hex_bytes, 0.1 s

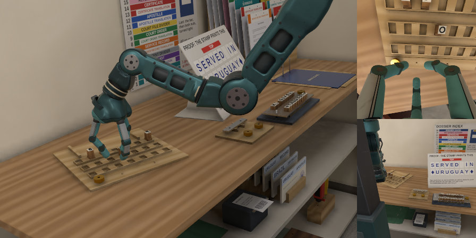R -196 446 1033, 0 100 1, 100 0 10, 41, tips 0 -29 153, 24 14 152, -25 14 152. Base. Camera 519, -3 34 94, 100 8 0

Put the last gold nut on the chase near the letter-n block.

7927538198037EA7D7B91800800800800800800800800800800800800
